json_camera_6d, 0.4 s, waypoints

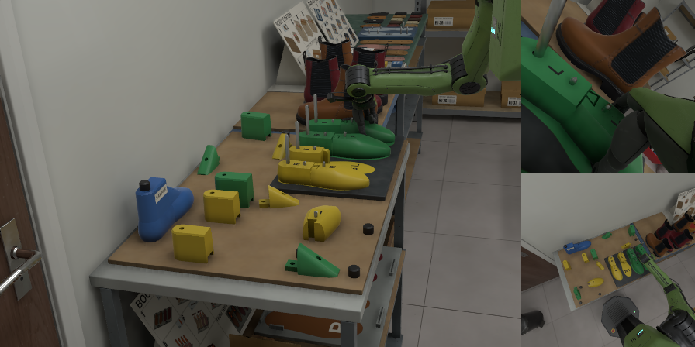R 309 -117 1934, 21 90 39, 19 -43 89, 96, tips 15 -9 124, 24 103 125, 6 103 125, -10 40 66. Base. Camera 746, -7 -91 -41
{"arm": {"position": [0.309, -0.117, 1.934], "rotation": [-0.959, 0.117, 0.257, 0.185, -0.426, 0.885], "gripper": 0.096, "thumb": [0.015, -0.009, 0.124], "index": [0.024, 0.103, 0.125], "middle": [0.006, 0.103, 0.125], "ring": [-0.010, 0.040, 0.066]}, "base": [0.000, 0.000, 0.000]}

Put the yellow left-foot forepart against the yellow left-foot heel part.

{"arm": {"position": [0.304, -0.188, 1.903], "rotation": [-0.959, 0.117, 0.257, 0.185, -0.426, 0.886], "gripper": 0.096, "thumb": [0.015, -0.009, 0.124], "index": [0.023, 0.102, 0.125], "middle": [0.006, 0.103, 0.126], "ring": [-0.010, 0.041, 0.065]}, "base": [0.000, 0.000, 0.000]}
